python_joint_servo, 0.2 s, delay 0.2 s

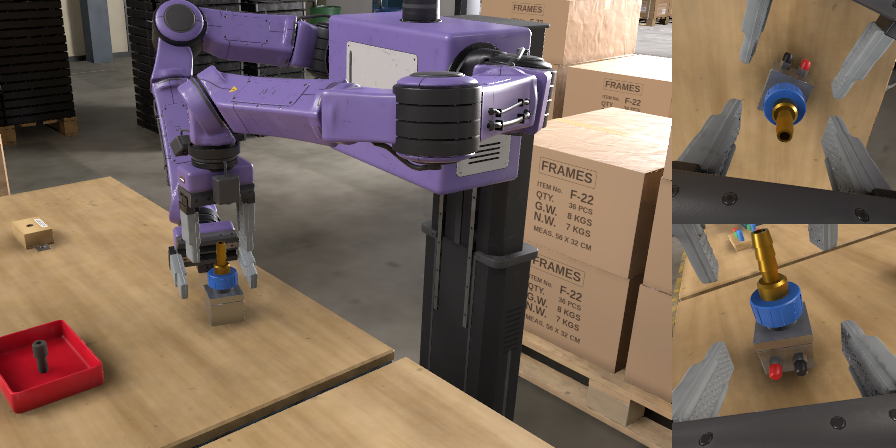R joints 104 23 32 108 101 -44 11, 446 42 41, 19 95 -26, 98 -20 0, 94. L joints 96 34 83 107 -54 -103 -166, 455 77 113, 0 0 -100, -100 1 0, 70. Torso joints 757. Base. Camera 823 985 520, -49 -79 -36, -85 53 0
right.servo_j([1.824, 0.399, 0.556, 1.893, 1.759, -0.777, 0.185])
right.gripper.move(0.094)
left.servo_j([1.678, 0.597, 1.455, 1.870, -0.941, -1.805, -2.893])
left.gripper.move(0.070)
torso.move(0.757)
base.move(0.000, 0.000, 0.000)

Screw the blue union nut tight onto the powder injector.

right.servo_j([2.197, 0.507, 0.342, 2.128, 1.585, -0.673, 0.358])
left.servo_j([1.859, 0.674, 1.500, 1.852, -0.676, -1.977, -2.897])
left.gripper.move(0.094)
